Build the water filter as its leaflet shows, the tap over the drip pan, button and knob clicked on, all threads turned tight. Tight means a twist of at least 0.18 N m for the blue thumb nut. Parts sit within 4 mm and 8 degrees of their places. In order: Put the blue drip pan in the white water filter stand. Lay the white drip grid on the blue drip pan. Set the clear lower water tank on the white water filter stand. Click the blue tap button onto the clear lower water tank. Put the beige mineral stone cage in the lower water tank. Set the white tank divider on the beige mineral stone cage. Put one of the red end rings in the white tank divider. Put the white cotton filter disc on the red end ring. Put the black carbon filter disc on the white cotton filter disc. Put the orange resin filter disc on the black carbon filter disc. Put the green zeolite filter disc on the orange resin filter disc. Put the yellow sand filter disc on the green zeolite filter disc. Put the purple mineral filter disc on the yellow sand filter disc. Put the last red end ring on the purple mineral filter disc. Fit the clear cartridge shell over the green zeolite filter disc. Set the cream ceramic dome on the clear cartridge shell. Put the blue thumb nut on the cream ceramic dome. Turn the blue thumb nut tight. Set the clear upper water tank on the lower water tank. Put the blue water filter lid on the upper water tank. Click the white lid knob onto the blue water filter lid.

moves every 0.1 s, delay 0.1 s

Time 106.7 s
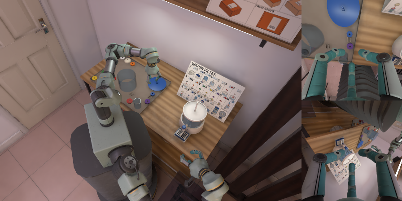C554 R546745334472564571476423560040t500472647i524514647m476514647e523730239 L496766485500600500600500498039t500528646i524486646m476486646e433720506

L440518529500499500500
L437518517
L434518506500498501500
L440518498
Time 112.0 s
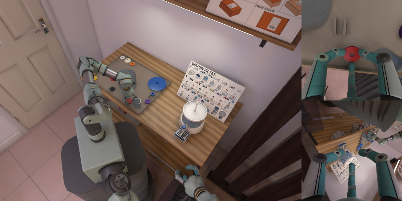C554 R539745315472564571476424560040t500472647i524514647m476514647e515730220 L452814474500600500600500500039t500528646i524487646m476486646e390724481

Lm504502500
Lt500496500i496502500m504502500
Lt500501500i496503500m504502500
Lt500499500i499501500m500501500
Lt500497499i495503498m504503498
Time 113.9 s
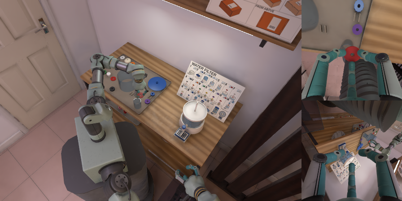C554 R539745315471564571476424560040t500472647i524514647m476514647e515730220 L479781463500600500600500500033t500525646i522488647m479488647e413723487

L561469472e575486495
L561469473e573484490
R499499500 L561469473e571483485
L561470473
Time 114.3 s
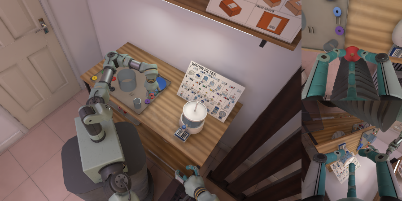C554 R539745315472564571476424560040t500472647i524514647m476514647e515730220 L500771455500600500600500500033t500525646i522488647m479488647e438719486

L561470472
L561470472
L561469473
L560469473
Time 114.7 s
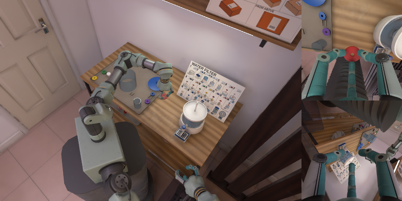C554 R539745315472564571476424560040t500472647i524514647m476514647e515730220 L521761446500600500600500500033t500525646i522488647m479488647e460713479

L560470473
L560470473
L561470473
L560470474
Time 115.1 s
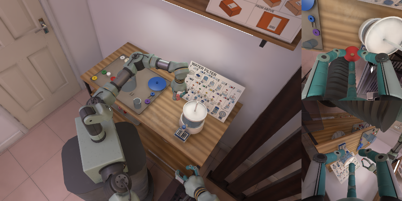C554 R539745315472564571476423560040t500472647i524514647m476514647e515730220 L542751437499600500600501500033t500525646i522488647m479488647e479705466

L557471475
L553474477
L542487481
L529504488
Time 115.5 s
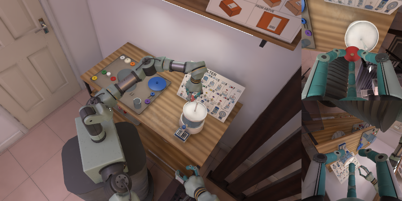C554 R539745315472564571476423560040t500472647i524514647m476514647e515729220 L562742428499600500600501500033t500525646i522488647m479488647e495697447

L515513494
hold
L500504501
hold
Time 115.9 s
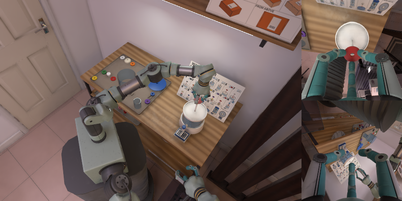C554 R539745315471564571476423560040t500472647i524514647m476514647e515730220 L570744425500600500600500500033t500525646i522488647m479488647e501698437

hold
hold
hold
hold
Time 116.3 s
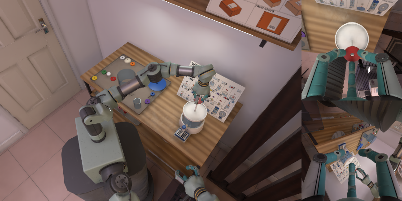C554 R539745315472564571476423560040t500472647i524514647m476514647e515729220 L570744425500600500600500500033t500525646i522488647m479488647e501698437

L497500502
hold
hold
L497499501
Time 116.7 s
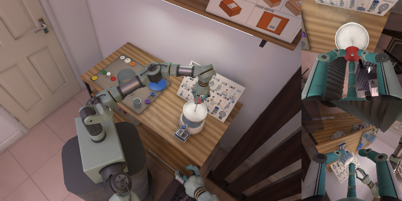C554 R539745315472564571476423560040t500472647i524514647m476514647e515729220 L570744425500600500600500500033t500525646i522488647m479488647e501698438

hold
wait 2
L498505500
L498511500
L497515499
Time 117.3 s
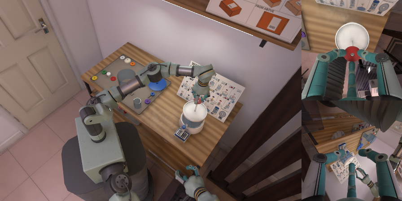C554 R539745315472564571476423560040t500472647i524514647m476514647e515729220 L570745425500600500600500500033t500525646i522488647m479488647e501698438

L498516500
L498523500
L498533500
L498541500
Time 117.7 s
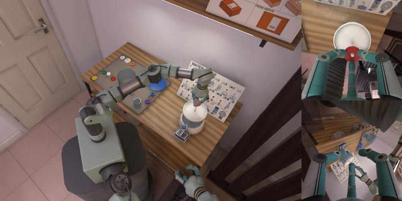C554 R539745315472564571476423560040t500472647i524514647m476514647e515729220 L570752425500600500600500500033t500525646i522488647m479488647e501702440

L498544501
L498543501e502532505
L498539500e502530503
L498530500e502525501
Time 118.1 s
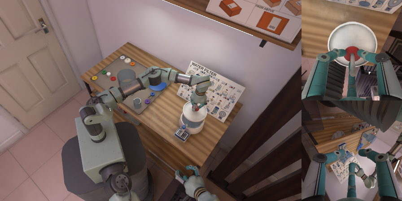C554 R539745315472564571476423560040t500472647i524514647m476514647e515729220 L570766425500600500600500500033t500525646i522488647m479488647e501711443

L498520500
L498510501
hold
hold
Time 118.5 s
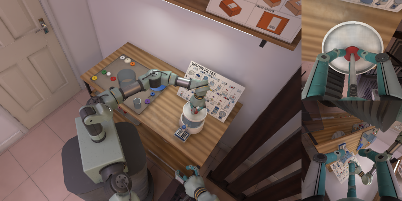C554 R539745315471564571476423560040t500472647i524514647m476514647e515729220 L569774425500600500600500500033t500525646i522488647m479488647e501718444

hold
Lt500492497i490506495m510505495
Lt500497499i496502498m504502498
Lt500503500i502499500m497498500
Lt500505500i504497500m495497500
L498499500t500506500i505497500m494496500
Lm496497500
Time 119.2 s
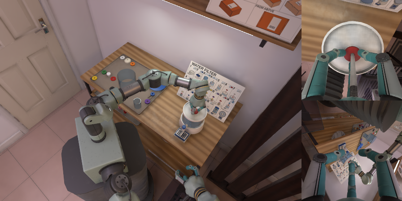C554 R539745315472564571476423560040t500472647i524514647m476514647e515729220 L569774425500600500600500500037t500527646i523487646m477487646e501718444

Lt500503500i502499500
Lt500500501
L498491500
L498476500t500499500
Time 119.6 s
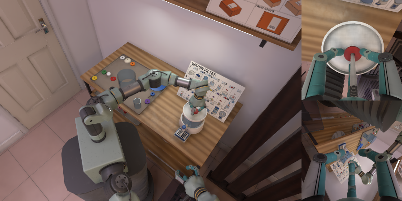C554 R539745315471564571476423560040t500472647i524514647m476514647e515729220 L569774425500600500600500500046t500531647i526485646m473485646e501718444

L498458501
L498442501
L494437505500501500500
L488439513500502500500
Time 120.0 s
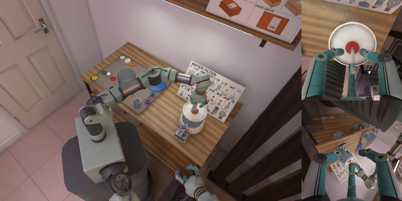C554 R539745315472564571476423560040t500472647i524514647m476514647e515729220 L569761425500600500600500500045t500530646i526485646m473485646e501711443

L477456525500504500500
L466480539500505500500
L458502549500506500500
L455515553500506500500
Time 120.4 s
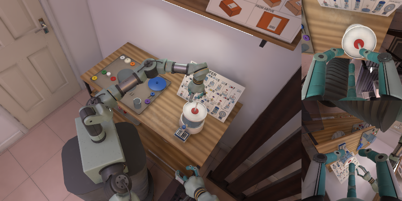C554 R539745315471564571476423560040t500472647i524514647m476514647e515729220 L562747433500600500600500496045t500530646i526485646m473485646e495700448

L454518554500507500500e459516548
L455519552500507500500
L455518552500507501500
L455518552500507501500
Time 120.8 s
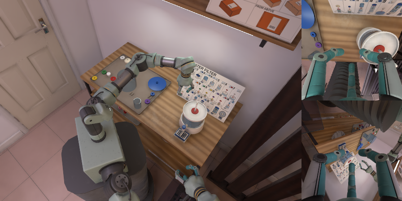C554 R539745315472564571476423560040t500472647i524514647m476514647e515729220 L548754451501600500599499488045t500530646i526485646m473485646e481704465

L454518553500507501500
L454519553500507500500
L455519553500507500500
L455519553500507500500
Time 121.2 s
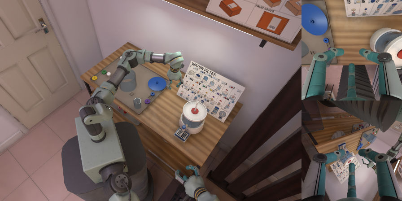C554 R539745315472564571476423560040t500472647i524514647m476514647e515729220 L533760468500600500598500480045t500530646i526485646m473485646e465708476

L455518553500506500500
L455518552500507500500
L455518552500507500500
L455518552500507500500
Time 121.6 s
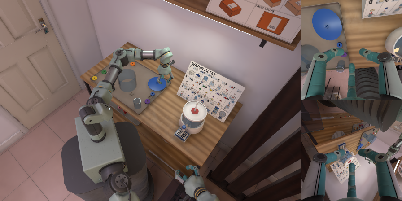C554 R539745315472564571476423560040t500472647i524514647m476514647e515730220 L518767486500600500596500473045t500530646i526485646m473485646e449712483

L455518553500506500500
L455518552500506500500
L455518552500507500500
L455519552500507500500
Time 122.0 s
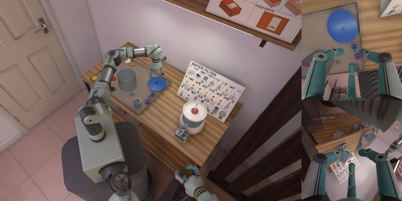C554 R539745315472564571476423560040t500472647i524514647m476514647e515730220 L503773503501600500594499465045t500530646i526485646m473485646e436716486

L455519552501507500500
L455518552501507500500
L455518552501507500500
L456518552500507501500
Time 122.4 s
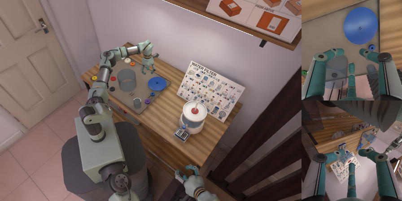C554 R539745315472564571476424560040t500472647i524514647m476514647e515730220 L489780521501600500591499458045t500530646i526485646m473485646e427719487

L460516547501506500500
L466513539501505500500
L476509526
L486504514501502500500
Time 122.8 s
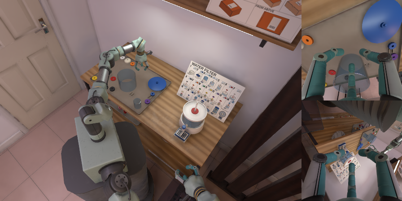C554 R539745315472564571476424560040t500472647i524514647m476514647e515730220 L476785536500600499588499452045t500530646i526485646m473485646e425721487

hold
hold
hold
hold
hold
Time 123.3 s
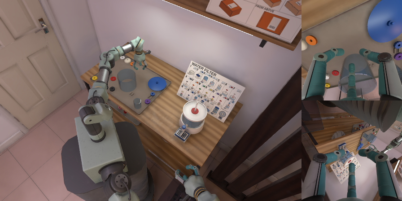C554 R539745315472564571476424560040t500472647i524514647m476514647e515730220 L473786539500600500587500451045t500530646i526485646m473485646e425722487

L500498498
L501497498
hold
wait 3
B499504500
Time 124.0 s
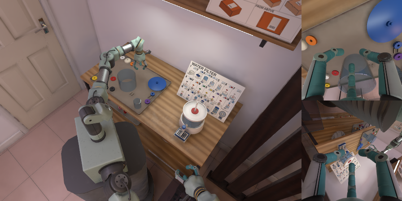C554 R539745315472564571476424560040t500472647i524514647m476514647e515730220 L474786538500600500587500451045t500530646i526485646m473485646e425722487

B497512500
B493523500
L497501502 B490535501
B487546501
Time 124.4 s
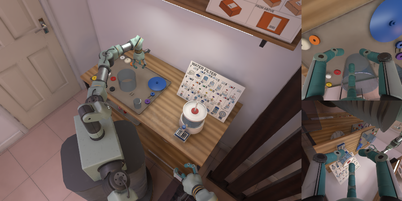C554 R536745319471564571477423560040t500472647i524514647m476514647e512730224 L471785542500600501587501451045t500530646i526485646m473485646e422722491

B485555501
B483561501
B482565501
B481568501
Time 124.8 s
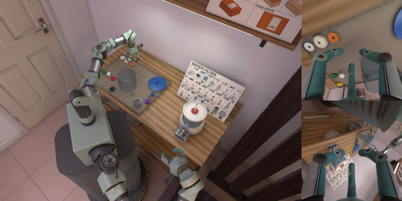C554 R521745339471564571476424560040t500472647i524514647m476514647e500730241 L456786562500600500587500451045t500530646i526485646m473485646e409722508

B481568501
B482567501
B483563501
B484557501
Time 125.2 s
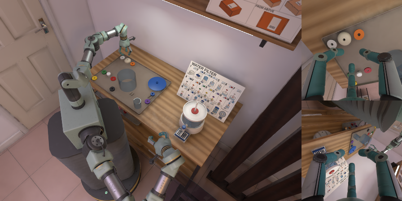C554 R504745362471565571476424560040t500472647i524514647m476514647e484730264 L438786585500600500587500451045t500530646i526485646m473485646e392722531

B486549501
B489540501
B492529500
B495517500
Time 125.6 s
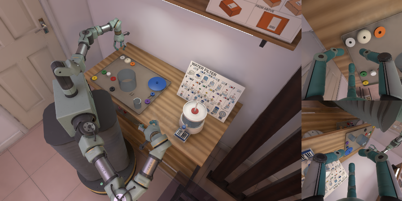C554 R492745378471565571476424560040t500472647i524514647m476514647e471730281 L426786601500600500587500451045t500530646i526485646m473485646e379721548

hold
hold
hold
hold
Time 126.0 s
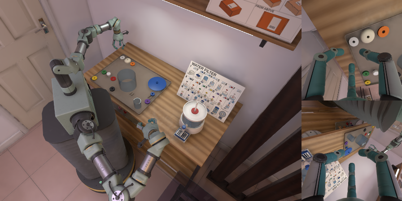C554 R491745380471564571476423560040t500472647i524514647m476514647e468730285 L425786602500600500587500451045t500530646i526485646m473485646e376721551

hold
hold
hold
hold
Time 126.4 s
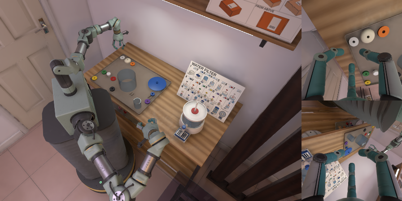C554 R491745380471564571476424560040t500472647i524514647m476514647e469730285 L424786603500600500587500451045t500530646i526485646m473485646e376722551

hold
L502513497t500496500i496502500m504502500
R499499499 L503530496
L504549495500501500500t500496500i496502500m504502500
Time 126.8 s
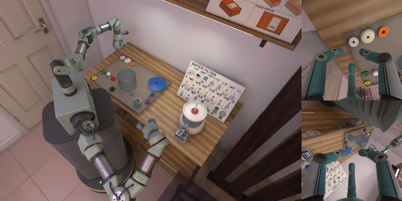C554 R491745380471564571476423560040t500472647i524514647m476514647e469730285 L425788602500600500587500451042t500529646i525485646m475485646e376722551

L505557494i498502499
L503553495t500495499i494504498m506504498
L501542497t500499500i498501500m501501500
L500528498t500496499i495503499m505503498
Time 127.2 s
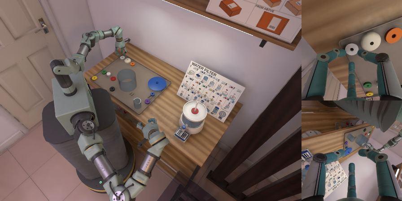C554 R491745380471564571476424560040t500472647i524514647m476514647e469730285 L427806601500600500587500451032t500524646i520488645m479488646e379729551

L499519499t500502501i502499501m498499501
L499510499
Lt500502501i503498501
hold
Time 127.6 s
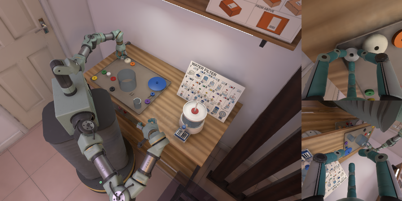C554 R491745380471564571476424560040t500472647i524514647m476514647e469730285 L427813601500600500587500451032t500525647i520489646m479488646e381733550

hold
Lt500495500i498501501m504502500
hold
Lt500494500i498502501
Lt500494500i497502501m500500499
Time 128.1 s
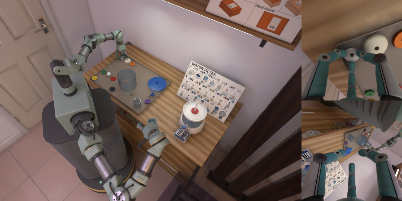C554 R491745380471564571476424560040t500472647i524514647m476514647e469730285 L427813601500600501587500451028t500521647i519489646m480488647e381733550

Lt500499500i496502501
Lt500500499i496502500m500500499
Li496503500
Li495503500m499500501
hold
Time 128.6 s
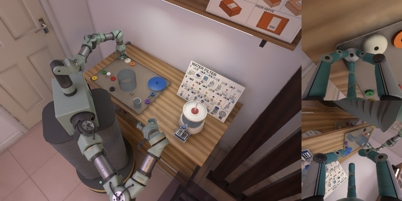C554 R491745380471564571476423560040t500472647i524514647m476514647e469730285 L427812601500600501587500451025t500521647i515491647m480488646e381733550

Li496502500
Li496503500
Li495503500m499499500
hold
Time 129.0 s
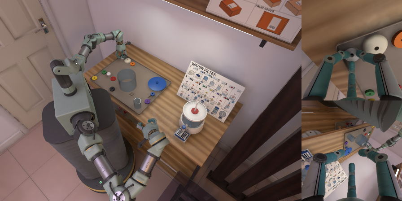C554 R491745380471564571476423560040t500472647i524514647m476514647e469730285 L427812601500600501587500451021t500521647i511494647m480489646e381733550

Li495502500
L499501498i495502500
Li498500499m501500500
Lt500495498i493503496m506504498
Lt500491496i489506492m511507495
Lt500489495i486507491m513508493
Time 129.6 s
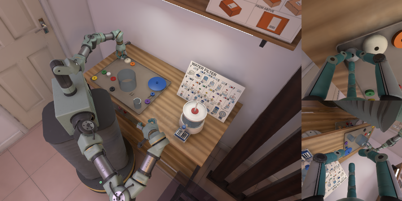C554 R491745380471564571476424560040t500472647i524514647m476514647e469730285 L427812601500600501587500451018t500520646i507497646m480488646e381733550

Lt500492497m510506495
L500489498i494503497m506503498
L501474497t500504503i505497505m495497504
L506460489t500501503m497498504
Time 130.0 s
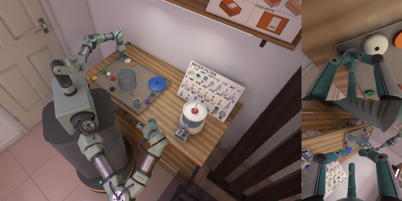C554 R491745380471564571476424560040t500472647i524514647m476514647e469730285 L427813601500600500587500451002t500512644i499500642m489494642e381733550

L515452476i504498504m499499503
L525454461t500497501
L532461451t500495501m503502501
L536469445t500495500m504502500
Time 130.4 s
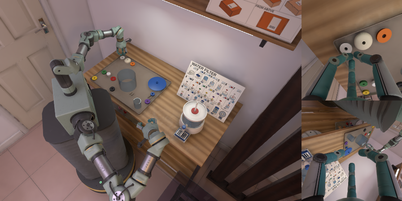C554 R491745380471564571476424560040t500472647i524514647m476514647e468730285 L431799595501600500587500451006t500513647i504498646m486492646e377727551

L538473443t500494500m504502500
L539474442t500493499m505503500
L539474442m504503500
L538473442m505503500
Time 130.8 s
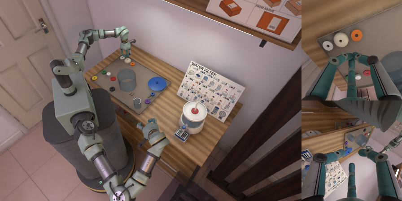C554 R491745380471564571476424560040t500472647i524514647m476514647e469730285 L443790577500600501587500451001t500509648i504496647m490494647e378723551

L538474442m506503499
L538474443t500494497i495505497m505503497
L538474443i494505496m506503496e538487494
L538473443e543484491
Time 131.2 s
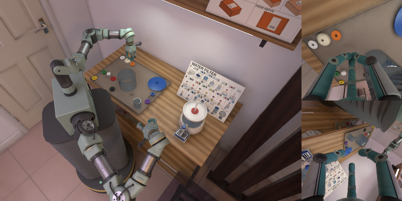C554 R491745380471564571476424560040t500472647i524514647m476514647e469730285 L457782558500600501587500451000t500507648i505495648m492496648e386720550

L538473442t500494497e545485489
L538475442
L538474443
L538474443t500495497
